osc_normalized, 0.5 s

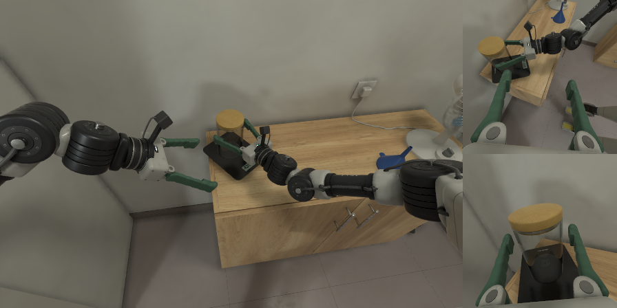R 736 -97 141, 86 49 -12, 49 -87 0, 124. L 503 15 271, 25 -72 -65, -97 -24 -10, 124. Camera 154 -10 730, 62 -9 -78, -15 -99 0

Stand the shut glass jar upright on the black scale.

[-0.457, -0.260, 0.300, -0.074, 0.136, 0.008, -1.00, 0.001, 0.003, 0.000, 0.000, 0.000, 0.000, -1.00]
